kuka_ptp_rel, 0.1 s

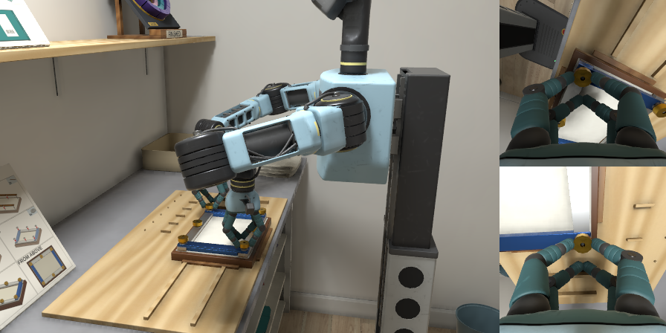R joints 77 41 -95 103 -103 80 -113, 449 -139 890, 0 0 -100, 100 -5 0, 20, tips 19 -18 131, 19 18 131, -19 6 126, -19 -6 126. L joints 80 40 -106 132 -111 79 119, 299 94 890, 0 0 -100, 91 41 0, 19, tips 19 17 130, 19 -18 130, -19 -5 126, -19 6 126. Torso joints 735. Base. Camera 56 1143 1403, 20 -94 -29, -98 -21 0

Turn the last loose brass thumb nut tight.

R: PTP_REL {A1 -0.64, A2 -0.03, A3 0.75, A4 0.59, A5 -0.32, A6 0.67, A7 12.90}
R: GRIP(4.8)
R: SET_thumb({thumb_x 0.0, thumb_y -1.1, thumb_z 1.0})
R: SET_index({index_x 0.0, index_y 2.0, index_z 1.0})
R: SET_middle({middle_x 0.0, middle_y 2.2, middle_z 0.2})
R: SET_ring({ring_x 0.0, ring_y -2.2, ring_z 0.2})
L: PTP_REL {A1 1.68, A2 -0.10, A3 -1.70, A4 1.04, A5 0.09, A6 -1.09, A7 -11.23}
L: GRIP(3.9)
L: SET_thumb({thumb_x 0.0, thumb_y 1.2, thumb_z 0.2})
L: SET_index({index_x 0.0, index_y -3.0, index_z 1.0})
L: SET_middle({middle_x 0.0, middle_y -1.2, middle_z 0.3})
L: SET_ring({ring_x 0.0, ring_y 2.2, ring_z 0.2})
